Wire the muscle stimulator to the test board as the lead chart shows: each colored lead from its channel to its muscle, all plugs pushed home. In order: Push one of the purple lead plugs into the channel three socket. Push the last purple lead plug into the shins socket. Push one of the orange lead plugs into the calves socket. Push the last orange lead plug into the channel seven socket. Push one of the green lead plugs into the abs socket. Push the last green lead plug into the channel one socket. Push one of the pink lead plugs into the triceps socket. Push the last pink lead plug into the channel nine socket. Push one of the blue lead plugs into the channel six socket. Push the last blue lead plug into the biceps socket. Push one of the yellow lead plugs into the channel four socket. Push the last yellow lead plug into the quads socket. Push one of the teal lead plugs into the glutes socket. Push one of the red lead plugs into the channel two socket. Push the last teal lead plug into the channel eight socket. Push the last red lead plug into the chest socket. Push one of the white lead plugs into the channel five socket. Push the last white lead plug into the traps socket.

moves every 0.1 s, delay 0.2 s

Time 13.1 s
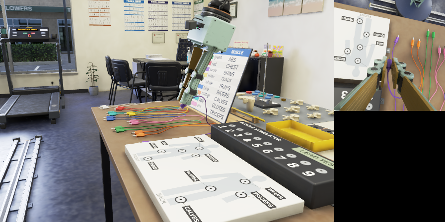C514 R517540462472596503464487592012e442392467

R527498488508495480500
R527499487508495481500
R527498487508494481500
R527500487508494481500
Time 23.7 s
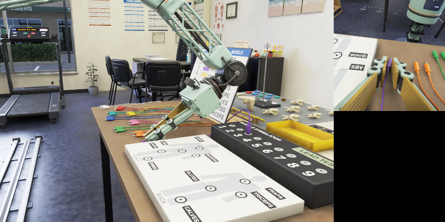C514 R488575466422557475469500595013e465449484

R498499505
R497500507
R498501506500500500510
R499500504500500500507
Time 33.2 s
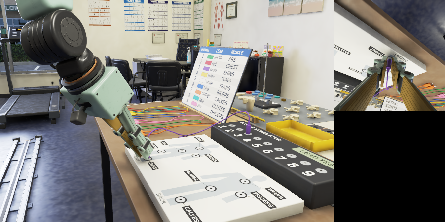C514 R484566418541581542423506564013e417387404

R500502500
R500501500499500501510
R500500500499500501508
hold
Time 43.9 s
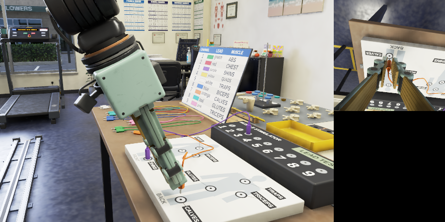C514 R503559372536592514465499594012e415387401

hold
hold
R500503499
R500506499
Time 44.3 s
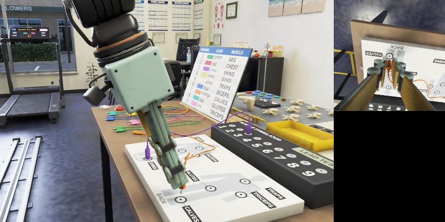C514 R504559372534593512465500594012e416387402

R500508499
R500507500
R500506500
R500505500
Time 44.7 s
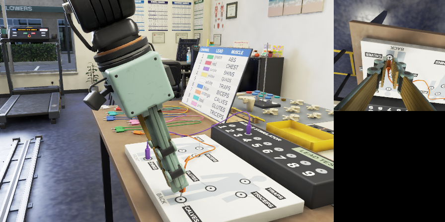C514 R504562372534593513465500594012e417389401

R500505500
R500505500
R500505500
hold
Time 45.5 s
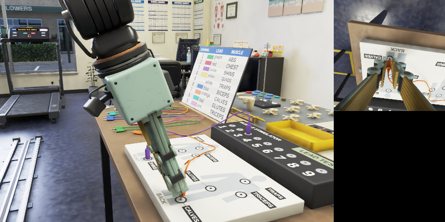C514 R504563372534593513465500594012e417390401

hold
hold
hold
hold
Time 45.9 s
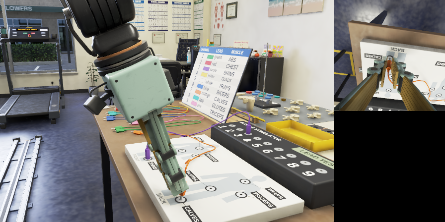C514 R504563372534593513465500594012e417389401

R501500500
hold
R501502501
R501503501
R501505500
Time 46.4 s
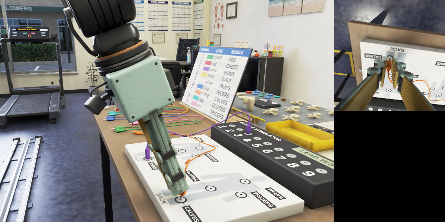C514 R504563372534593513465500594012e417389401

R500506500
hold
hold
R500501500
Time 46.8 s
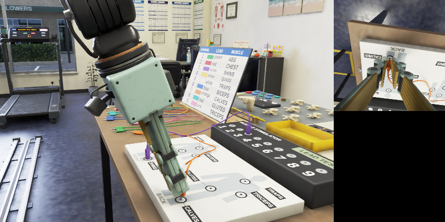C514 R504563372534593513465500594012e417390401

R501498500
hold
hold
R500500500
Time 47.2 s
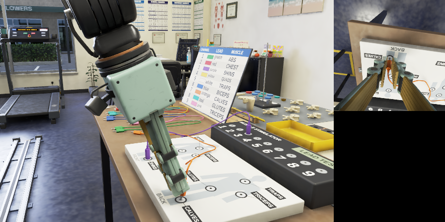C514 R504563372533593513465500594012e417389401

hold
hold
R501500501
hold
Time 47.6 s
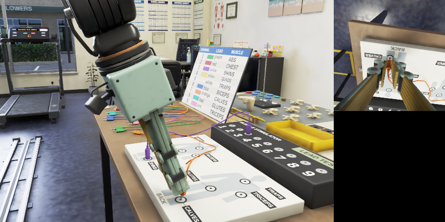C514 R504563372534593513465500594012e417389401

R501502501
R501503501
R501505501
R500507500
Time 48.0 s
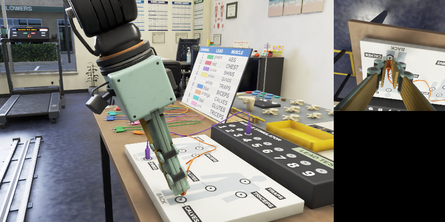C514 R504563372534593512465500594012e417389402

hold
hold
hold
R500500500
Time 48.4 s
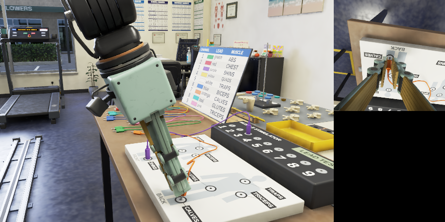C514 R505563372535593513465500594012e418390401

R500494500
R500490500
R500489500
hold
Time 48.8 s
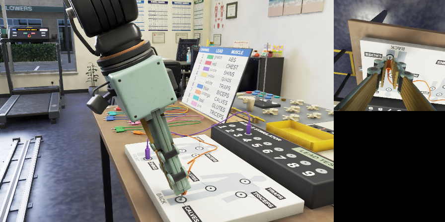C514 R505562372534593513465500594012e417389402

R500497500
hold
hold
hold
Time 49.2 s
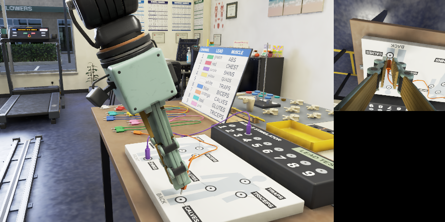C514 R505560372534593513465500594012e416387402

R499501500502500495500
R497501500504500491500
R496501498505500487500
R496500498505500487500
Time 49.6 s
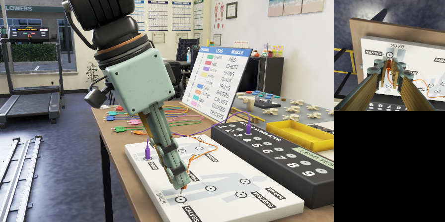C514 R504560373537592514465500594012e416387402

R497500497504500491500
hold
hold
hold
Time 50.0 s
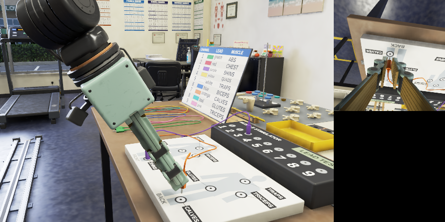C514 R503560372550585519466500594012e412388395

R500503500
R499506500
R499508500
R499508500
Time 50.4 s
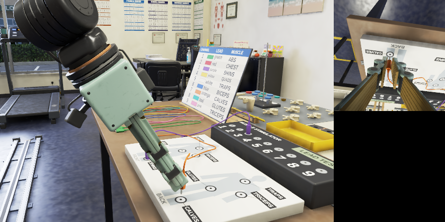C514 R503561372549585519465499594012e412389394

R500507500
R500506500
R500504499
R500505500
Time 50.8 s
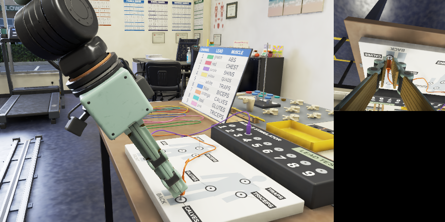C514 R503564372549585519465499594012e413391393

hold
hold
R500503500
hold
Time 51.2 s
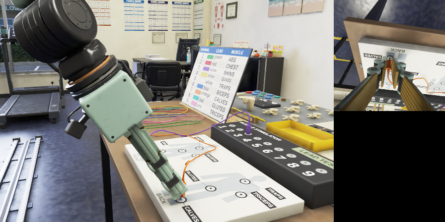C514 R503564372550584519466500594012e413392393

R500503500
R500504500
R500507500
R500509500
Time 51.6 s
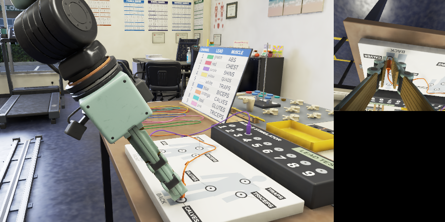C514 R503565372550585519466500594012e413392393

R500511500
R500512500
R499513500
hold
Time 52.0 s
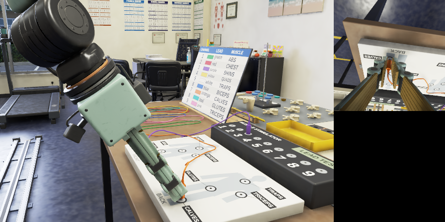C514 R503565371551584519465500594013e413393392

hold
hold
hold
R500503500
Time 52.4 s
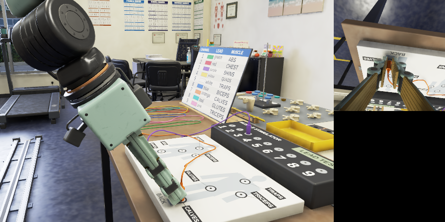C514 R502567371550584519465499594012e414394392

R500501500499500501510
R500500500499500501508
hold
hold
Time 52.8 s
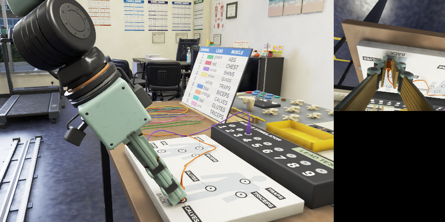C514 R502567371550585518465500594018e414393392

R499499500
R497494499
R492486497
R485474494
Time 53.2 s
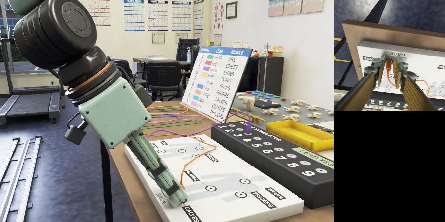C514 R502566371550585518465500594021e413393393

R479464493
R475458495
R474458502501500501500
R477466517501500503500
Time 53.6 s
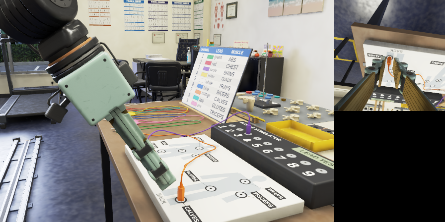C514 R494553369550585517466501594021e404381394

R482477532500500506500
R488488539499501510500
R492493538499502513500
R495497536499502515500
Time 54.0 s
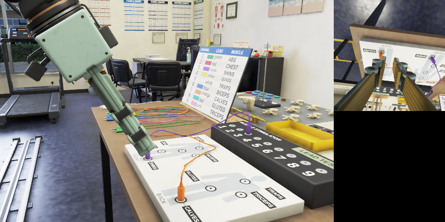C514 R486542379545588516467500595021e399368404

R498499534499501515500
R499500533498501514500
R498500533498502514503
R498500535498502515500
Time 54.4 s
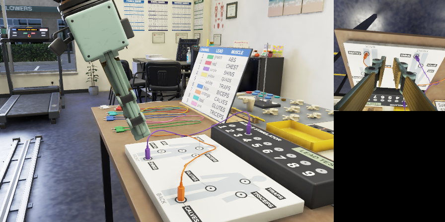C514 R485541393529595513471496596021e403364417

R499501536498502515500
R499502539498503517513
R498502544498503519500
R498502548497503520511
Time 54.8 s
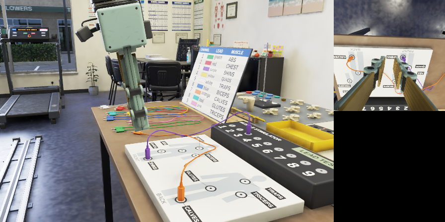C514 R484541408510599510476493597033e410364430

R498503549497503521500
R498504549497503521511
R499504549497503521500
R498504550497504520512
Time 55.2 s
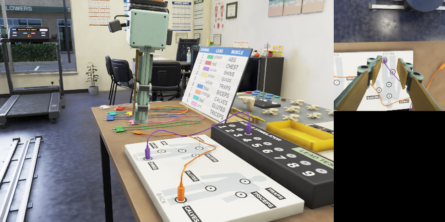C514 R483542427483598506483491598052e422370444

R498504550498504520500
R497505550498504521512
R497506550498503521500
R497506550498503521511
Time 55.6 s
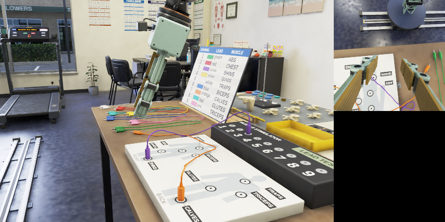C514 R482543447457590503490492599073e435383458

R496506549498504521500
R496508549499505521507
R496509550499504521500
R496510549499504521500
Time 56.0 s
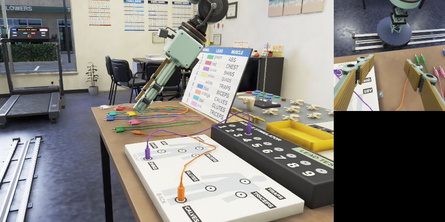C514 R481545467435576502497495600090e448402470

R496513547498504522500
R496515541498505521500
R496518533499504517500
R496516523500503512500
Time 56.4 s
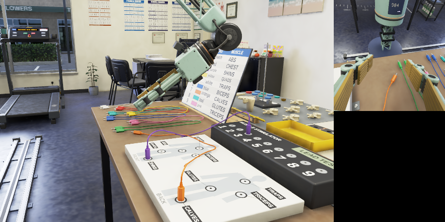C514 R480549486417555502503500600090e459427482

R497514515501503507500
R499510508
hold
hold
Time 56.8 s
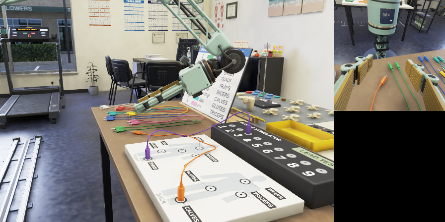C514 R479555493411546504505501600090e463441485

hold
R500507498500503500460
R499513496500507500460
R498520494501513500460
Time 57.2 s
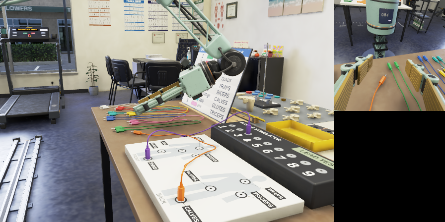C514 R479556493411546506507500600090e463441484

R498522493501518500460
R499524491500520500460
R499524492500519500461
R499524494501514499500
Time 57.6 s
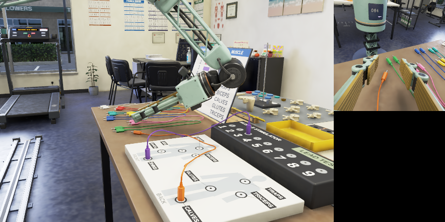C514 R478565490414545524528501596045e464446472

R499523496501509499500
R500518499
R500512499
R500506500
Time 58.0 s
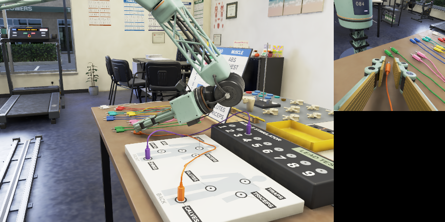C514 R478574488418544537541500591021e465452464

hold
hold
R500501500499500499490
R500501500500500499479
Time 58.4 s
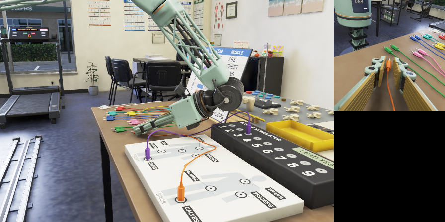C514 R478575488418545537541500591021e465452464

hold
R500501500500500500500
hold
hold
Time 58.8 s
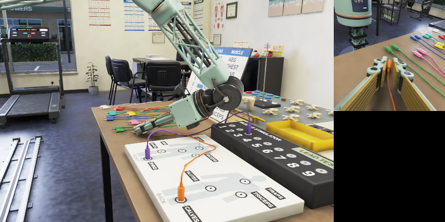C514 R478575488419545537541500591013e465452464

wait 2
R501493499
R503483498
R506467496500500499500
R509455494500498497500
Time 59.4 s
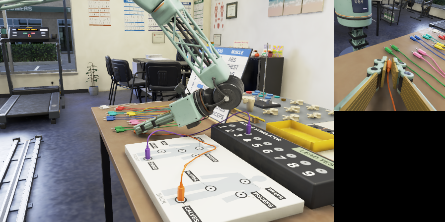C514 R478572488419545537541500591012e464449464

R513448490501495492500
R517446488502493488500
R522450484502491485500
R528455479502490484500
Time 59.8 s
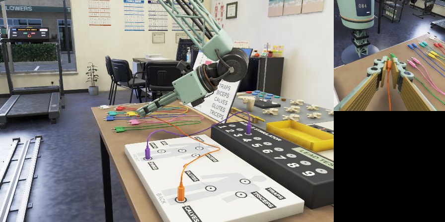C514 R483552484422553534536494593012e460430464

R532464475502490483500
R536473472502490483500
R537482470502490483500
R539489468502491483500
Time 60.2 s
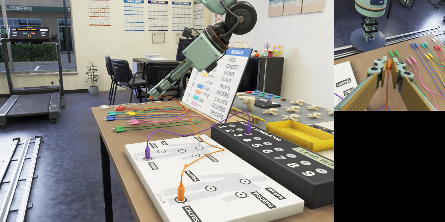C514 R496537474433570526521484596012e453414463

R539494467502491482500
R539496467501491481500
R539497467501490480500
R539497467501490480500
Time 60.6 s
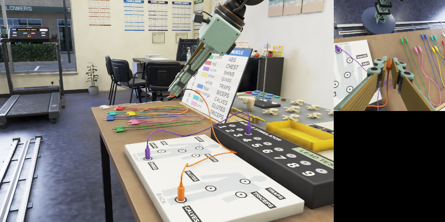C514 R512533461448583521503477597012e451410458

R539498466502491480500
R538498467502491480500
R537499466502491480500
R538498465501491480500
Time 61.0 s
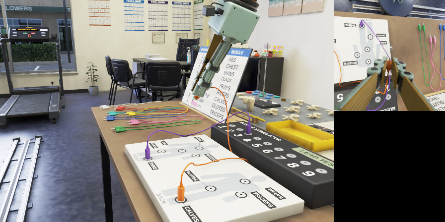C514 R527531448468593519483475595012e448406452

R538499465501492480500
R538499465502492480500
R538501465502491480500
R538502464502491480500
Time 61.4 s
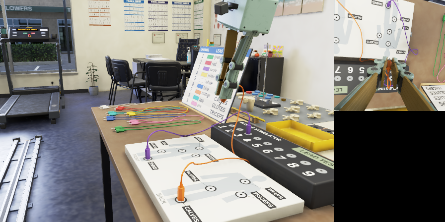C514 R541530435486597519467478592012e446404446

R537503464502492480500
R537505464502492479500
R537510464503492479500
R535516465503492480500
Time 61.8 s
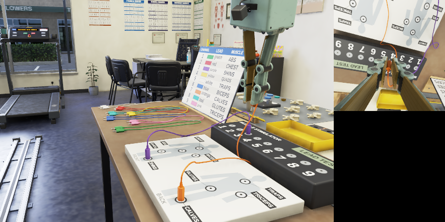C514 R558531419511597522449486585012e444407434

R530527470503492481500
R524534476502494483500
R514537485501497488500
R506534494500499493500
